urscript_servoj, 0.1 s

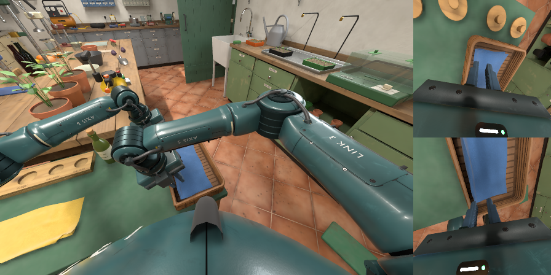R joints 88 -12 -97 93 -96 100 78, 320 94 893, 14 -26 -96, 43 -86 29, 22. L joints 68 47 -69 98 -99 79 73, 506 181 894, 14 -28 -95, 42 -85 31, 16. Torso joints 365. Base. Head 0 45. Camera 111 0 1295, 71 0 -71, 0 -100 0
servoj([1.5332, -0.2092, -1.6918, 1.6147, -1.6781, 1.7502, 1.3638]) # right
rq_move(205) # right
servoj([1.1896, 0.8269, -1.2056, 1.7115, -1.7262, 1.3798, 1.2753]) # left
rq_move(217) # left
set_torso([0.365])
set_base([0.000, 0.000, 0.0000])
set_head([-0.0004, 0.7846])

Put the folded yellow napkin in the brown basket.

servoj([1.5439, -0.1291, -1.6659, 1.6929, -1.6862, 1.7110, 1.2495]) # right
rq_move(196) # right
servoj([1.2162, 0.8312, -1.2151, 1.7324, -1.7491, 1.4410, 1.4106]) # left
rq_move(196) # left
set_head([0.0021, 0.7826])
